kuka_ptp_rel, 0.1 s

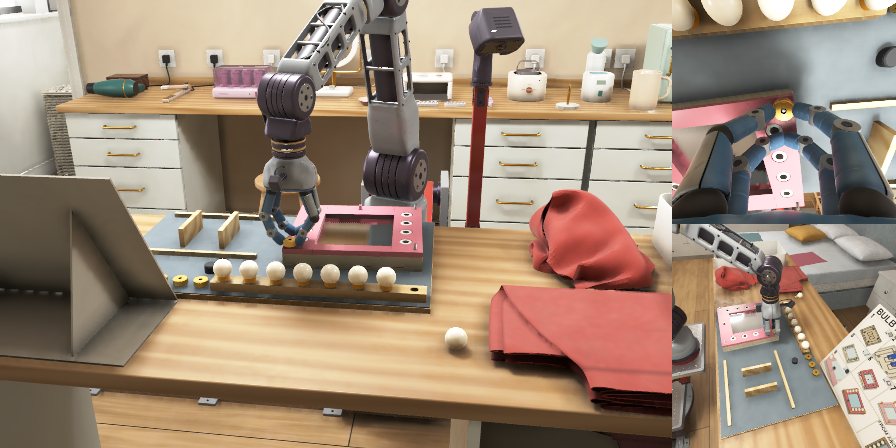R joints 21 8 112 0 60 73, 732 -162 866, -1 0 -100, -7 -100 0, 17, tips 18 -16 146, 18 17 146, -18 5 143, -18 -5 142. Torso joints 180. Base. Camera 1786 86 1314, -92 -15 -37, -15 99 -2

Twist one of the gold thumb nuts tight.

PTP_REL {A1 -0.28, A2 0.01, A3 -0.01, A4 0.03, A5 0.03, A6 4.73}
GRIP(1.8)
